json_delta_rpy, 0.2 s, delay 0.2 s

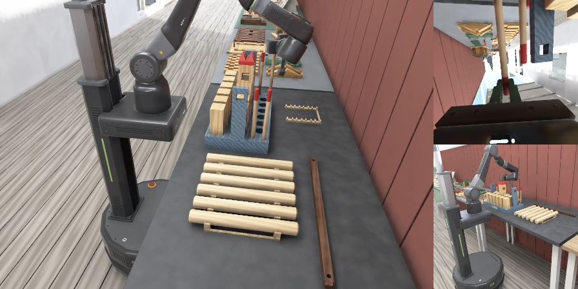R 533 212 1100, -23 96 -16, -97 -23 0, 12. Base. Camera 487 -1086 1454, -12 82 -56, 99 15 1

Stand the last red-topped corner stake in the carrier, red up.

{"arm": {"position": {"x": -0.2, "y": -0.3, "z": -0.9}, "grip": 0.00}}
